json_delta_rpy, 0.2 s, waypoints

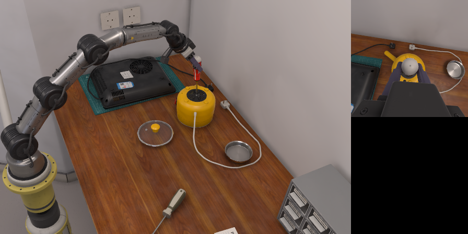R 698 140 1024, 56 6 -83, 8 -100 -2, 32. Camera 56 -957 1934, 33 65 -69, 90 -42 3

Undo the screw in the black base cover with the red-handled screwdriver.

{"arm": {"position": {"x": -1.6, "y": -1.0, "z": -9.9}, "rotation": {"roll": -1.8, "pitch": 0.8, "yaw": 18.5}, "grip": 0.00}}
